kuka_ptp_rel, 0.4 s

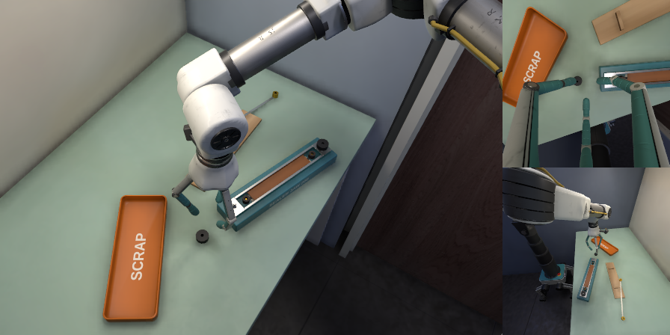R joints 91 41 -114 95 -96 65 21, 515 -158 88, 6 -1 -100, -81 -58 -4, 48, tips 0 -30 200, 26 15 200, -26 15 200. Torso joints 421. Base. Camera 250 208 881, 26 -51 -82, -86 -51 5

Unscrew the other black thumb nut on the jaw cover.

PTP_REL {A1 0.20, A2 14.26, A3 1.03, A4 13.29, A5 -14.14, A6 -0.15, A7 46.21}
GRIP(48.5)
